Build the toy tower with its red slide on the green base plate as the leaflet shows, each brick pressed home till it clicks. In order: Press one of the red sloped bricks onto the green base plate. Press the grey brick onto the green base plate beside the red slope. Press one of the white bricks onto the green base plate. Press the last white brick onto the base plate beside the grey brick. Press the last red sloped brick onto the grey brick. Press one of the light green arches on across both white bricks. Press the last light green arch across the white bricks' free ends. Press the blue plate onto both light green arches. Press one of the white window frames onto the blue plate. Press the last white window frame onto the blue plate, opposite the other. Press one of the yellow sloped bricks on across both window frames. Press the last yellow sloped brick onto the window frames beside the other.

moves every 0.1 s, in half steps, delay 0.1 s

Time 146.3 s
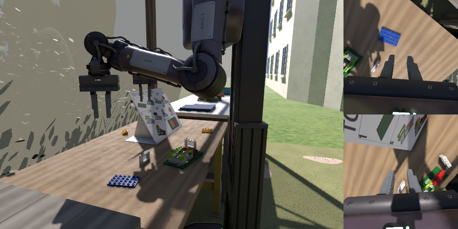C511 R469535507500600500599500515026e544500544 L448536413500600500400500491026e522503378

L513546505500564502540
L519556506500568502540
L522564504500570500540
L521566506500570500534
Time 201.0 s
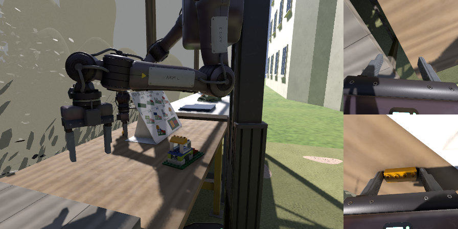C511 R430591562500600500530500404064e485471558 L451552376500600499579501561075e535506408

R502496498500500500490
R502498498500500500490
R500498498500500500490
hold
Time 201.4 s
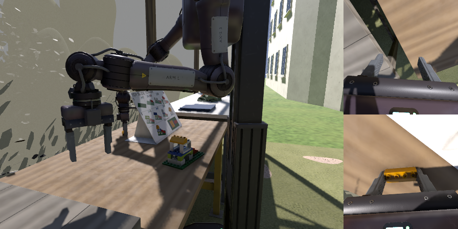C511 R430591562500600500530500404063e486471558 L451552376500600499579501561075e535506408

hold
hold
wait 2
R495482497
R481466492
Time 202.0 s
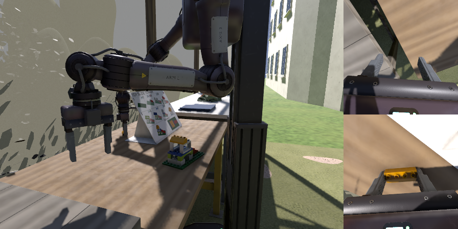C511 R430591562500600500530500404063e485472557 L451552376500600499579501561075e535506408

R468452479
R455446460
R449454432
R447466410
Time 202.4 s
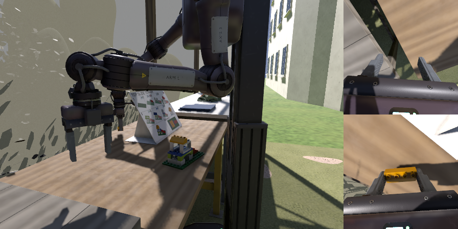C511 R422582558500600500529500404063e482467557 L451552376500600499579501561075e535506408

R450478396502500500500
R455486393502502500500
R462492388500512500500
R472490388500528500500
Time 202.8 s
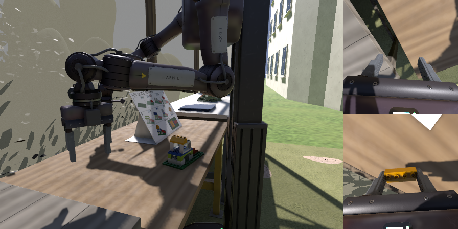C511 R409577533500600500528500404063e471468539 L451552376500600499579501561075e535506408

R494486389502546500500
R518480391500558500500
R548474406500560500500
R571468423500562500500
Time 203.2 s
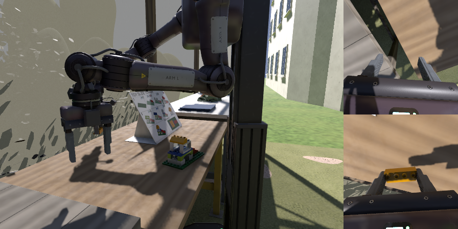C511 R408575511500600501497501400063e470469533 L451552375500600500579500561075e535506408

R588464440500564502500
R598460451498564500500
R603460456498564500500
R605462458500566500500e526510532
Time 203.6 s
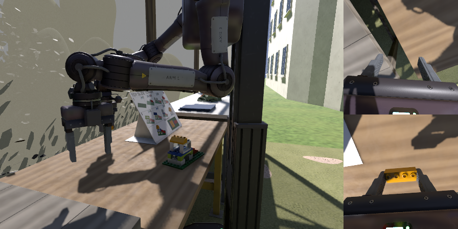C511 R426567497499600501451500413063e478475544 L451552376500600500579500561075e535506408

R606468458500566498500e505486526
R609472457498564498500e492474519
R611476455498564498500e484472509
R613482456499564496500e476474497
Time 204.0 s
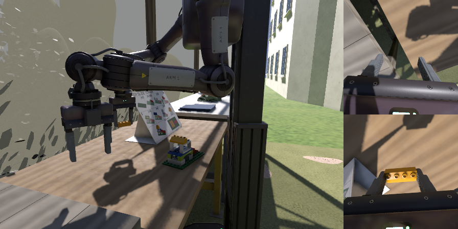C511 R448559487499600500416499446063e482474551 L451552376500600500579501561075e535506408

R613488458501564496500e471476484
R613492456500566498500e465478470
R612494453500566500500e462480456
R611498455500564498500e459484441
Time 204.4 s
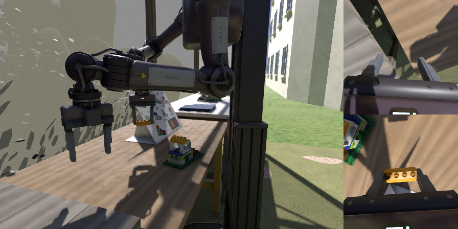C511 R473556477500600500400500493063e476469548 L451552376500600499579501561075e535507408

R609502455500562498500e459488422
R609506457500560498500e464492409
R598506459500550500500e478504410
R586508467500538500500e501526427
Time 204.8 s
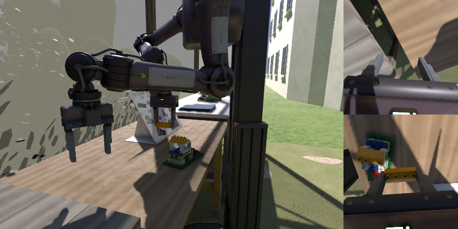C511 R497557467500600500408500539063e467466531 L451552376500600499579501561075e535506408

R566512475500524500500e512534451
R546514483498512500500
R524512491
R509510498500502498500
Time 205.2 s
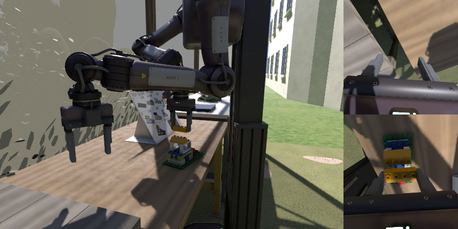C511 R512560460500600500417500556063e469473518 L451552375500600500579500561075e535506408

hold
R502500502500500500500
hold
hold
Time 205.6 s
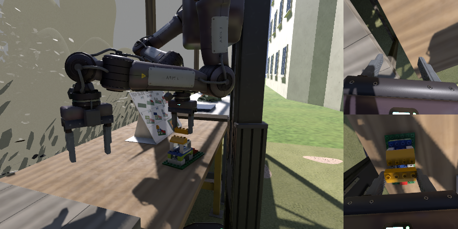C511 R512561460501600500418501557063e469473518 L451552375500600500579500561075e535506408

hold
hold
R502500502
R503500505
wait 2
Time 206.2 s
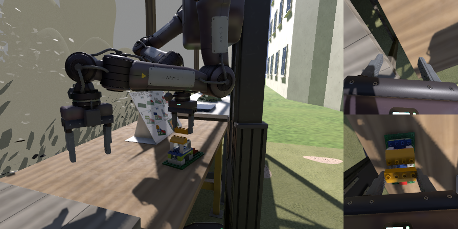C511 R513561461501600500418501557063e470473518 L451552375500600500579500561075e535506408

R502500500
hold
R502502502
R500508502500500502500
R500514502
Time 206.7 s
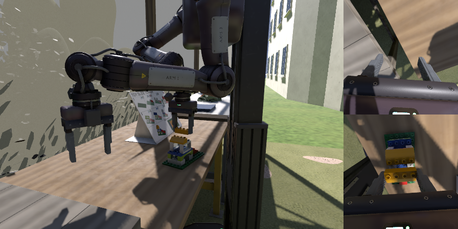C511 R512561461501600500418501557063e470474518 L451552375500600500579500561075e535506408

R502518502500500502500
R502518502
R502516500
R500512498
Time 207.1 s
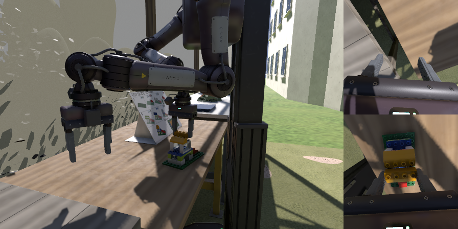C511 R512565461500600500418500557063e471475519 L451552375500600500579500561075e535506408

R500508498
hold
R502500500
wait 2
R502500502
R502502502
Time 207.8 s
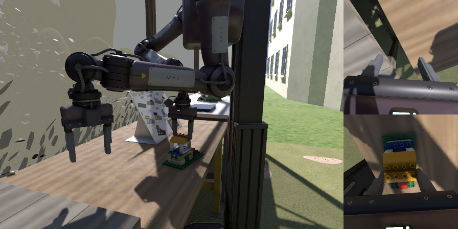C511 R512567460500600500418500557063e471476518 L451552375500600500579500561075e535506408

R500504500
R502504500
R502502502500498500500
R499502504
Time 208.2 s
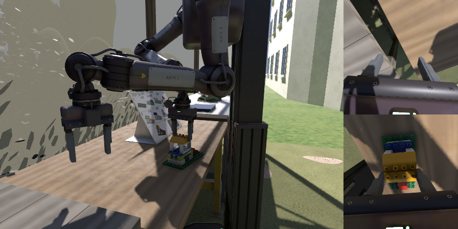C511 R512568460500600500418500557063e471476518 L451552375500600500579500561075e535506408

R502502500500502500500
R504502499500504500500
R504506501
R502510502500500500500
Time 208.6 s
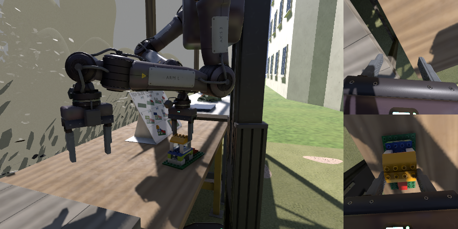C511 R512568460500600500418500557063e471476518 L451552375500600500579500561075e535506408

R502512502
R502512502
R502510502
hold
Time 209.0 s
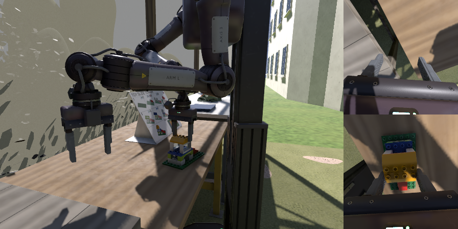C511 R512569460500600500418500557063e472476519 L451552375500600500579501561075e535506408

hold
R502506502
R502500502500500502512
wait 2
R502500502
R502494500
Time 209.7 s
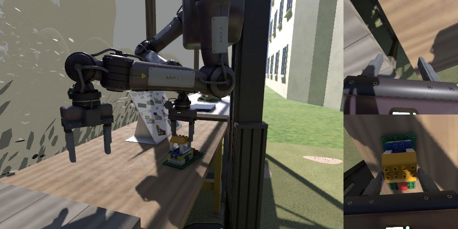C511 R512569460499600500418500557075e472476519 L451552375500600500579500561075e534506408

R502472500e488486498
R497446505e481476502
R476430530e473456533
R452426557500500500500e461420559
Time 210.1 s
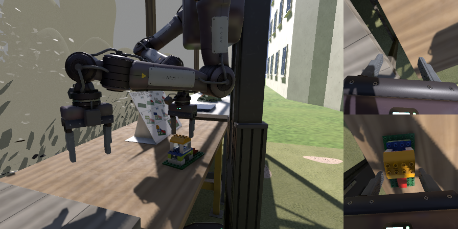C511 R511561461499600500418500557075e468471521 L451552375500600500579500561075e535506408

R438432575e466402585
R433442580
R446456566
R462470547
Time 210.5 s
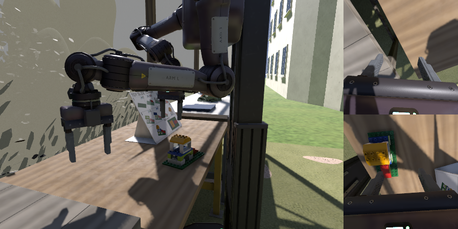C511 R499548475499600499418500557075e464456536 L451552375500600500579500561075e534506408

R478484528
R489492512
R495496503
hold
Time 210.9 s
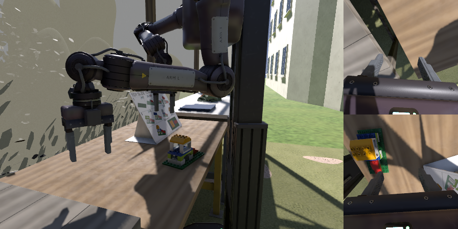C511 R493543482499600499418500557075e467449547 L451552376500600499579501561075e535506408

hold
hold
hold
hold
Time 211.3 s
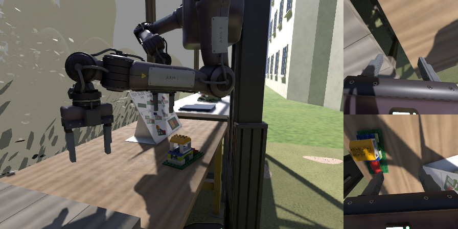C511 R492543482499600500418500557075e467449547 L451552376500600500579500561075e535506408

hold
hold
hold
hold
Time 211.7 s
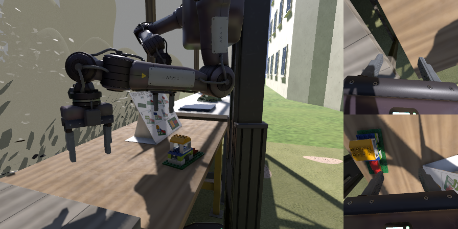C511 R492543482499600500418500557075e467449547 L451552376500600500579501561075e535506408

done
